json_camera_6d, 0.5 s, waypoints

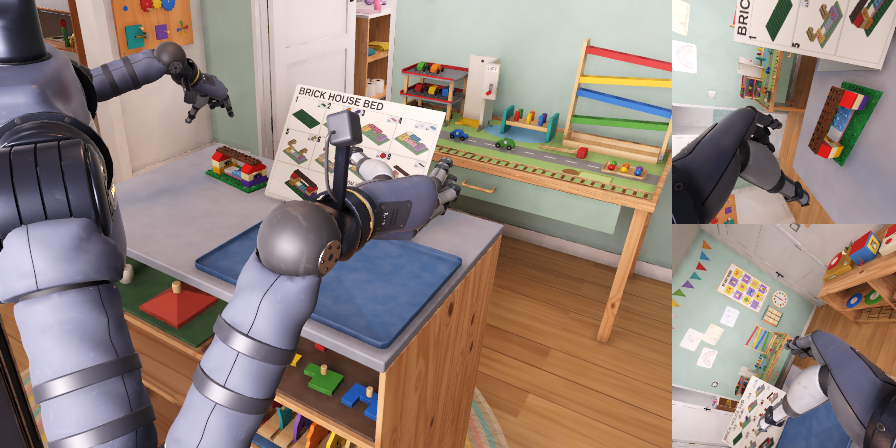R 73 -75 666, 0 -50 87, 98 18 10, 96, tips 15 -12 123, 21 106 124, 4 106 125, -13 107 122, -28 104 102. L -325 -281 1471, -25 53 81, -88 22 -41, 69, tips 15 11 123, 15 -102 125, 6 -43 74, -10 -40 66, -22 -39 59. Base. Camera 1421, 2 -88 -47
{"right": {"position": [0.073, -0.075, 0.666], "rotation": [0.206, -0.850, -0.486, 0.979, 0.177, 0.104], "gripper": 0.096, "thumb": [0.015, -0.012, 0.123], "index": [0.021, 0.106, 0.124], "middle": [0.004, 0.106, 0.125], "ring": [-0.013, 0.107, 0.122], "little": [-0.028, 0.104, 0.102]}, "left": {"position": [-0.325, -0.281, 1.471], "rotation": [0.394, 0.819, -0.417, -0.884, 0.215, -0.414], "gripper": 0.069, "thumb": [0.015, 0.011, 0.123], "index": [0.015, -0.102, 0.125], "middle": [0.006, -0.043, 0.074], "ring": [-0.010, -0.040, 0.066], "little": [-0.022, -0.039, 0.059]}, "base": [0.000, 0.000, 0.000]}

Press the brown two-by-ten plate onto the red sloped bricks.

{"right": {"position": [0.073, -0.075, 0.666], "rotation": [0.207, -0.849, -0.486, 0.978, 0.179, 0.104], "gripper": 0.096, "thumb": [0.015, -0.012, 0.123], "index": [0.021, 0.106, 0.124], "middle": [0.004, 0.106, 0.125], "ring": [-0.013, 0.107, 0.122], "little": [-0.028, 0.104, 0.102]}, "left": {"position": [-0.330, -0.289, 1.447], "rotation": [0.286, 0.904, -0.318, -0.922, 0.169, -0.349], "gripper": 0.070, "thumb": [0.015, 0.012, 0.123], "index": [0.015, -0.106, 0.124], "middle": [0.006, -0.044, 0.073], "ring": [-0.009, -0.040, 0.066], "little": [-0.021, -0.039, 0.059]}, "base": [0.000, 0.000, 0.000]}
